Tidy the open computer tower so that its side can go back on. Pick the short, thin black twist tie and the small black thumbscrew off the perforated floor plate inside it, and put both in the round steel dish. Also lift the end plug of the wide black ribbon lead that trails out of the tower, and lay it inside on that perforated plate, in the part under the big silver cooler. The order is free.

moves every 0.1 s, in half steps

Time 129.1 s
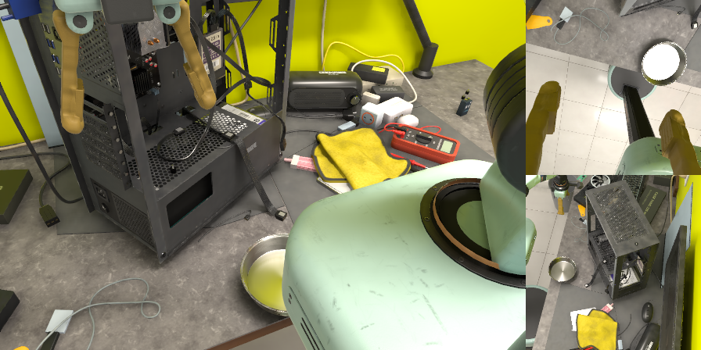C541 R475549327500600500592500539100e524485312

hold
R500506500
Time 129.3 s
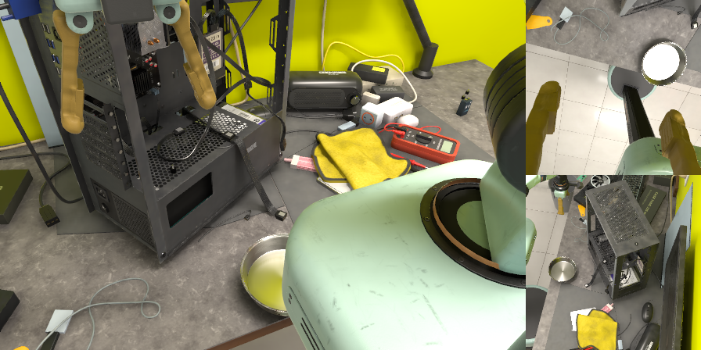C541 R475549327500600500592500539100e524485312

R500518500e500518500
R500534500e500536500
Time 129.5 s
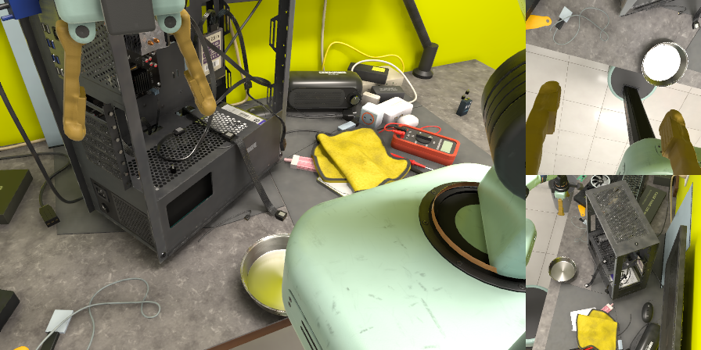C541 R475552327500600500592500539100e524486312

R500548500e500544500
R500552500e500542500
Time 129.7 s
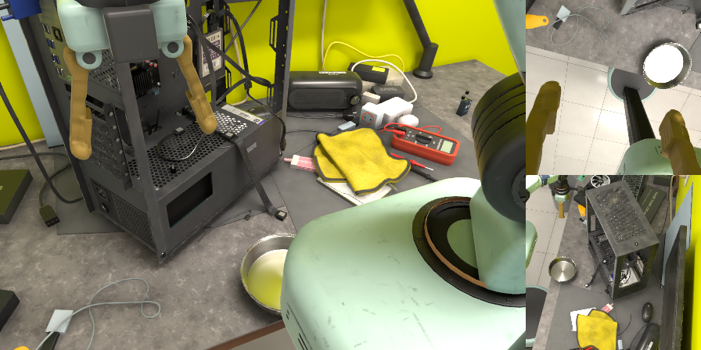C541 R475558327500600500592500539100e523491312

R502546501e500540500
R502538501e500540500
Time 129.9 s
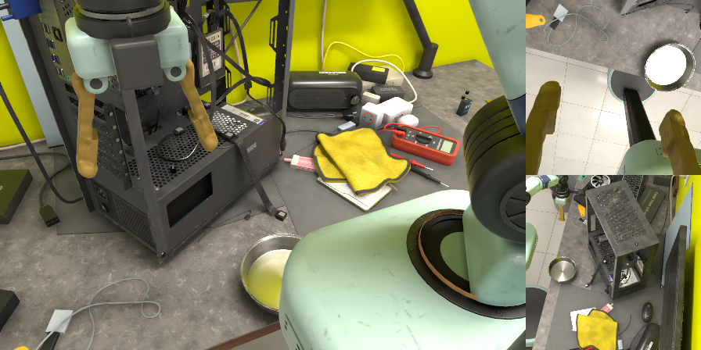C541 R475562327500600500592500539100e523495312

R500534500e500540500
R500526500e503540499
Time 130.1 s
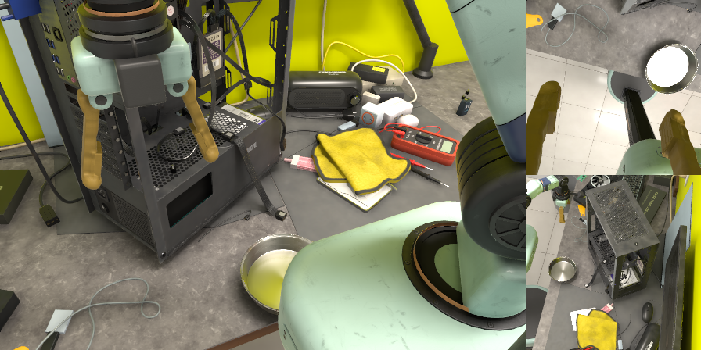C541 R475566327500600500592500539100e523500312

hold
hold
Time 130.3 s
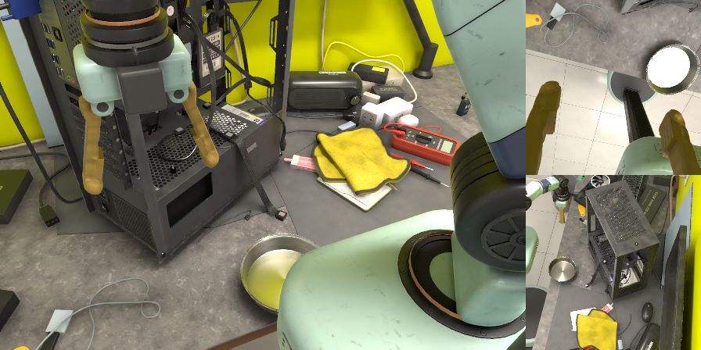C541 R475567327500600500592500539100e524503312

hold
hold
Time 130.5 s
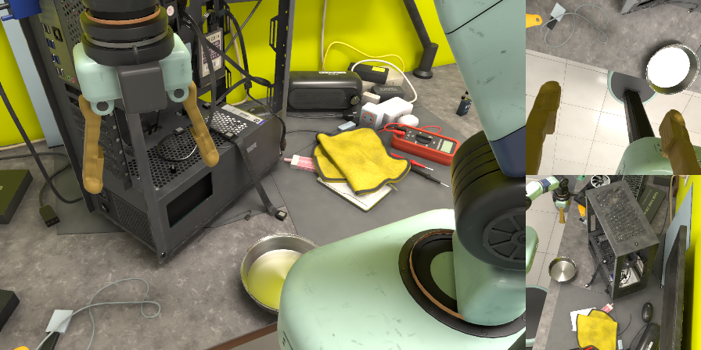C541 R475567327500600500592500539100e524503312

hold
R503504514505492504492
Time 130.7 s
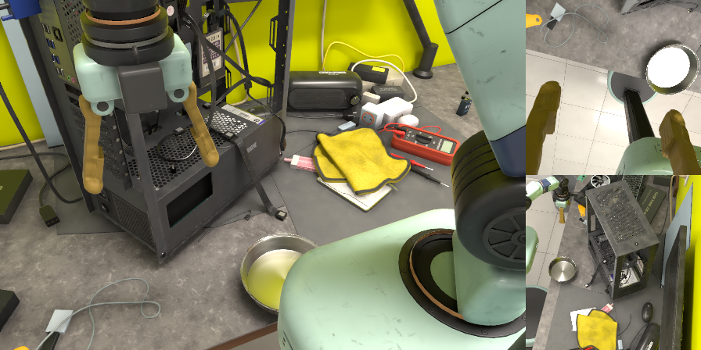C541 R475567327500600500592500540100e524502312

R507508531510482508479
R510512547513476511500
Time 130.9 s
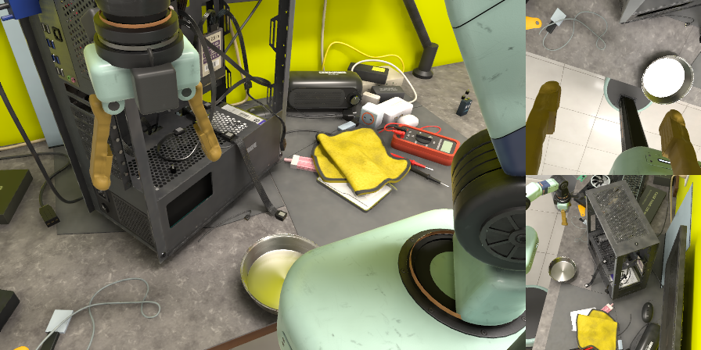C541 R476568331496600504588502547100e526502312

R513514555514472514466
R513514559516468515500
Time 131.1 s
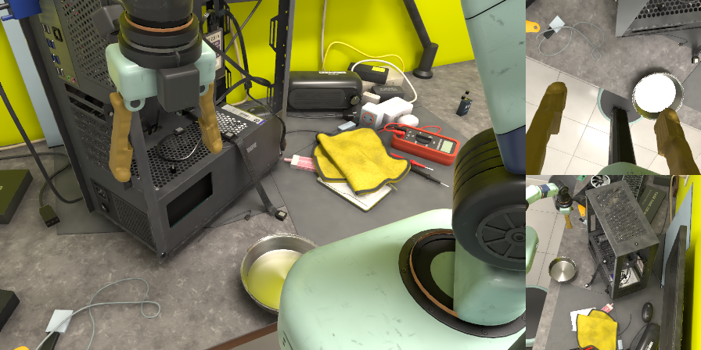C541 R477570337490599508583504556078e528500313

R512514558518468515463
R512514558519468516500
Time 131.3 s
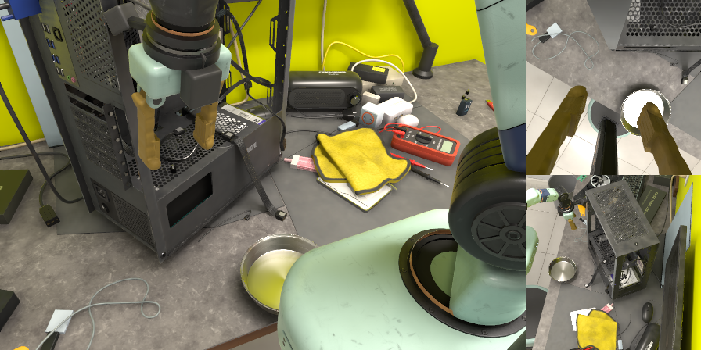C541 R478571343483598513575505566053e531499313

R512514558519468516486
R512514558518468515500
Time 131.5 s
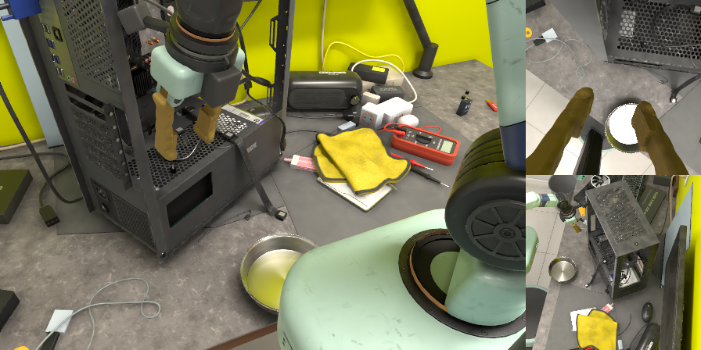C541 R480573349475595516566505575040e534498314

R509516559518468515486
R503526563518468515500
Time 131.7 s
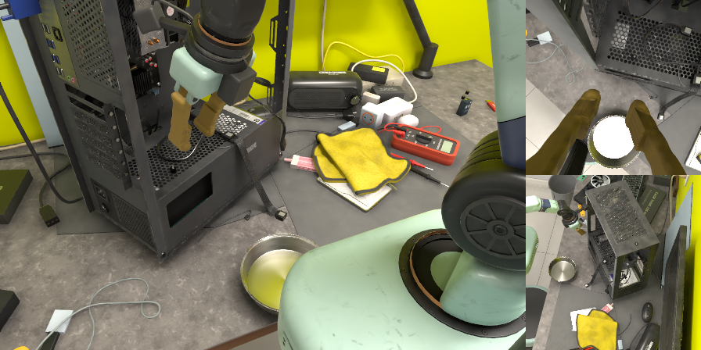C541 R480575356467593518556504582027e535498315

R494538564518470514495
R477558560513478510500
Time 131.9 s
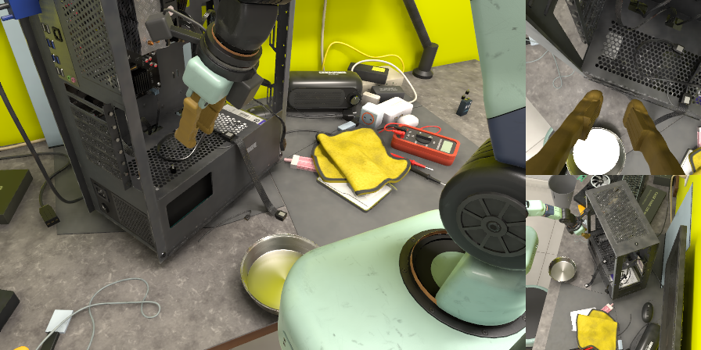C541 R479579362461590519547501588023e534500319

R463574550509488506500
R461568534
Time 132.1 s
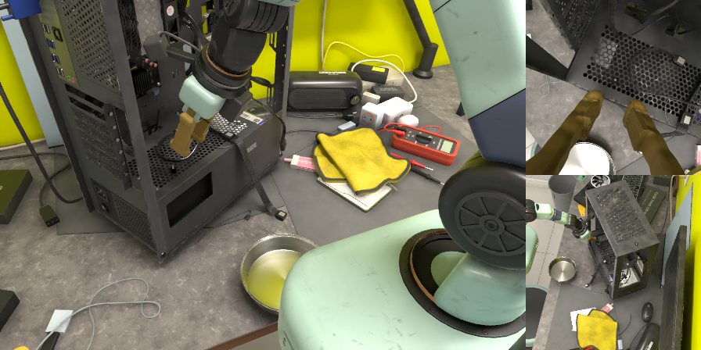C541 R475588367459589520544500590023e529504325

R469550520
R482526508
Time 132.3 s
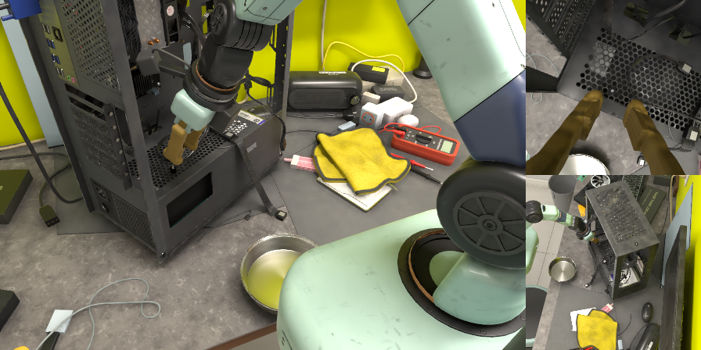C541 R472592369459589520544500590023e525508328

hold
hold
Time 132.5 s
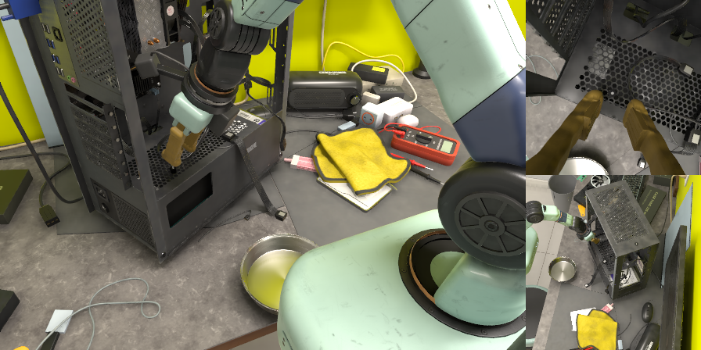C541 R472592369459589520544500590023e524508329

hold
R490516505500500500496
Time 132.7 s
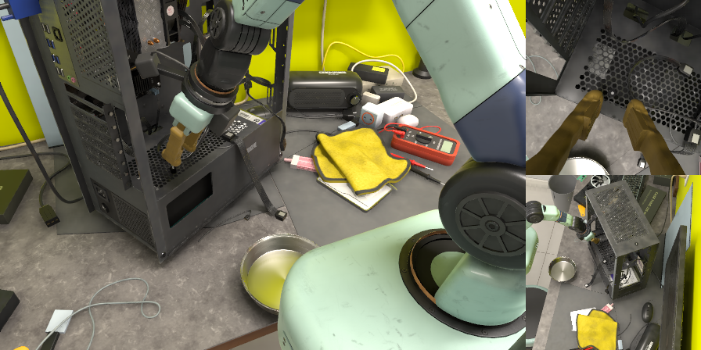C541 R471593369459589520544500590023e524508329

R482532508500500500495
R482536508
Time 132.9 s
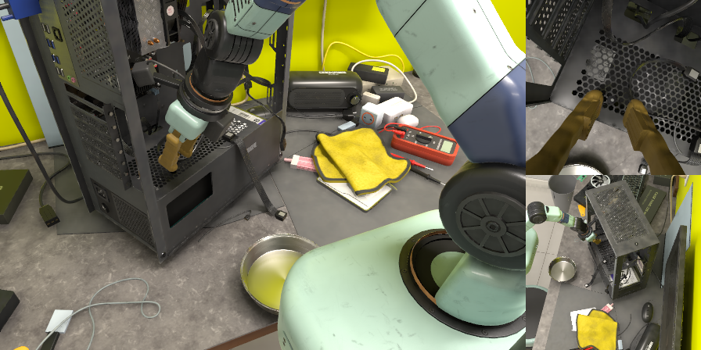C541 R469597370459589520544500590023e522511331

R484532507
R487526506
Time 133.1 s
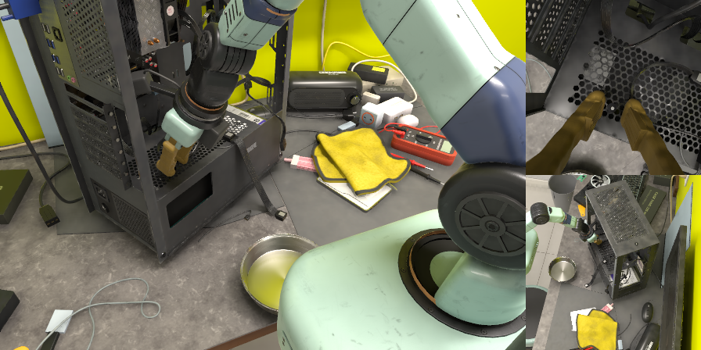C541 R468600371459589520544500590018e520513332

R491520505
R495512502
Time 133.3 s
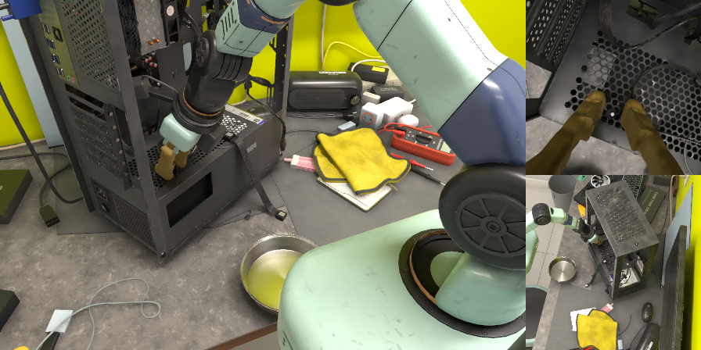C541 R467602371459589520544500590018e519515333

hold
hold
